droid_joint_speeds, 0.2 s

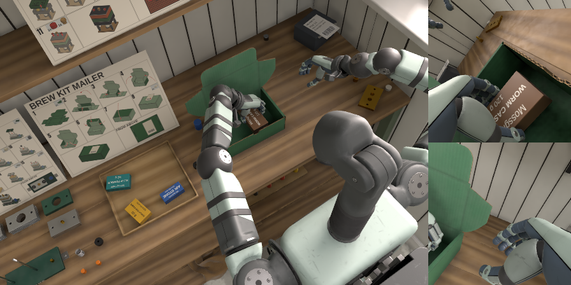R joints 132 80 61 118 47 7 -32, 518 -291 1029, 23 47 -85, 97 -20 15, 35, tips 12 16 104, 18 63 106, 4 63 105, -10 63 102. L joints 101 -10 46 42 12 -52 -87, 575 -116 901, 1 0 -100, 7 100 0, 52, tips 13 -7 105, 17 -72 105, 3 -72 105, -11 -72 103. Torso joints 696. Base. Camera -81 284 2030, 49 -18 -85, -53 -84 -13

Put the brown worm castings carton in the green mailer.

[0.00, 0.01, 0.00, 0.00, 0.00, 0.00, 0.00, 0.57, 0.000, 0.000, 0.000, 0.000, 0.000, 0.000, 0.000, 0.000, 0.000, 0.000, 0.000, 0.000, -0.16, -0.05, -0.07, -0.11, -0.07, 0.04, -0.02, 0.54, 0.000, -0.005, 0.000, 0.000, 0.000, 0.000, 0.000, 0.000, 0.000, 0.000, 0.000, 0.000, 0.000, 0.000, 0.000, 0.00]
